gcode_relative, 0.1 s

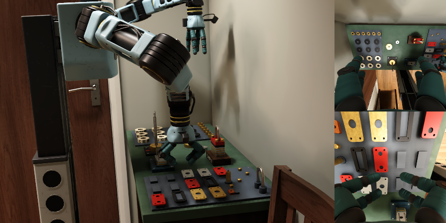R 297 -186 867, 0 1 -100, -100 -1 0, 32, tips 19 -24 109, 19 24 109, -19 24 109, -19 -24 109. L 441 215 1193, 0 0 -100, 0 -100 0, 112, tips 19 66 131, 19 -66 131, -19 -66 131, -19 66 131. Base. Camera 99 -1387 1305, 13 97 -21, 99 -14 -5

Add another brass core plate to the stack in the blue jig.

T1 G91 G1 X4.3 Y-22.2 Z-5.0 A0.0 B0.0 C0.0 S32.5
